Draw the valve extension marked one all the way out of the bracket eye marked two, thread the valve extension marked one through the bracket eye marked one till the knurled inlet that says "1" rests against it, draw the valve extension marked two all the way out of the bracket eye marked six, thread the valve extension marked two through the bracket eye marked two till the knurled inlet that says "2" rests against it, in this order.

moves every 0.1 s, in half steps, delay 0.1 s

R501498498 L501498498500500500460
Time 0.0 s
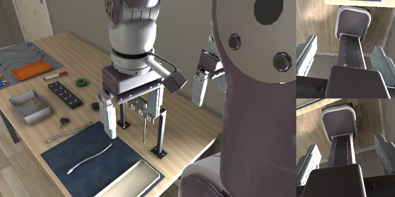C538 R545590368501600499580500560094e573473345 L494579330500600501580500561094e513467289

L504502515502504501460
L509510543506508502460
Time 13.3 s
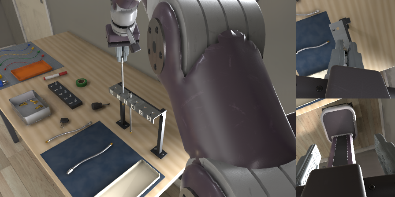C538 R545590368501600499580500560094e573473345 L479584420489593536596500528010e504505336

L503418495
L514440483500502500500
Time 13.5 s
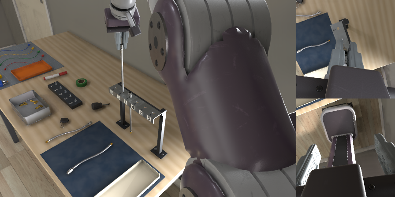C538 R545590368501600499580500560094e573473345 L479577420489593536596500528010e504503335

L530460470500504500500
L547478452500506500500
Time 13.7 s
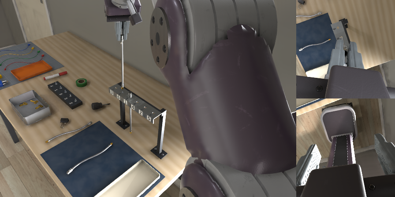C538 R545590368501600499580500560094e573473345 L481569418489592537596500527010e506496331

L559490439498508499500
L565496433498510499500
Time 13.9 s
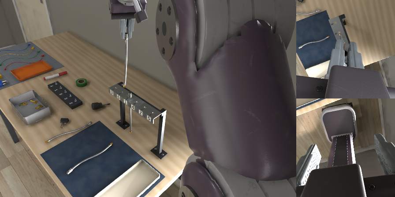C538 R545590368501600499580500560094e573473345 L485568414490592537597500526010e508493328

L564498435498510499500
L552502446498510499500
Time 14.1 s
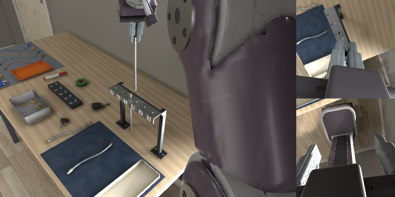C538 R545590368501600499580500560094e573473345 L492567407491592537598500522010e511486323

L537508460
L519516479498504499500
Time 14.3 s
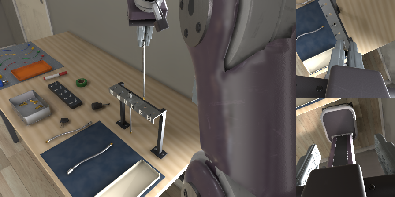C538 R545590368501600499580500560094e573473345 L499568400493592538598500518010e515482317

L505524493
L501522498
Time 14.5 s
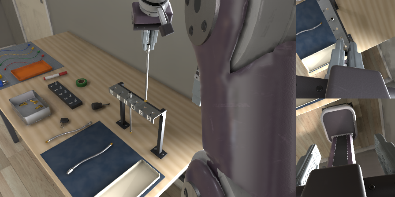C538 R545590368501600499580500560094e573473345 L501570399494593537599500517010e515482318

L501516498
L501508496
